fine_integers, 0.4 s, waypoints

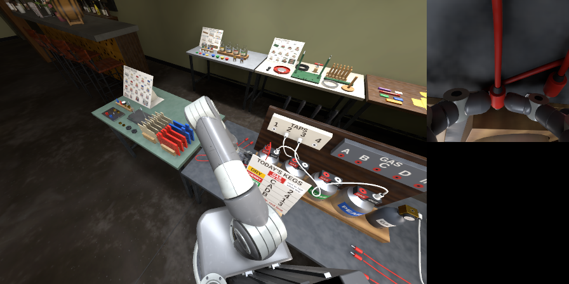R 479 -181 775, -19 -46 -87, 86 -50 7, 13, tips 0 -20 157, 30 111 167, 0 17 160, -30 95 176. Base. Camera 14 142 1669, 62 -12 -77, -19 -98 0
47930,-18146,77479,24078,13566,-5851,1350,0,-1965,15729,3034,11081,16684,0,1715,15980,-3035,9455,17590,0,0,0

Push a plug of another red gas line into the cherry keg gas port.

47912,-18263,77112,24191,13713,-6247,2878,0,-2680,15733,3034,11938,16054,0,2515,15980,-3034,11455,16490,9,0,0
